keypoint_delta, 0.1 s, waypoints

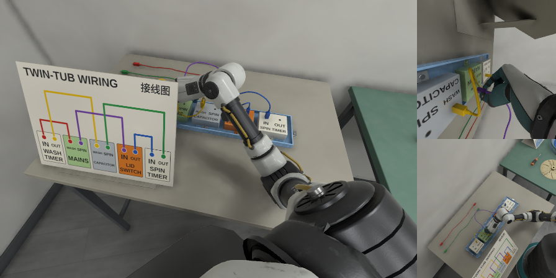R -74 474 544, -23 70 68, -95 0 -32, 2, tips 16 34 124, 16 58 126, 7 45 66, -10 42 58, -21 41 53. Base. Camera 557, 2 80 60, 100 -3 0

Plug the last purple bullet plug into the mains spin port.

R499505502496499499504499502t501508498i502491497m500500499r500500500l500501499
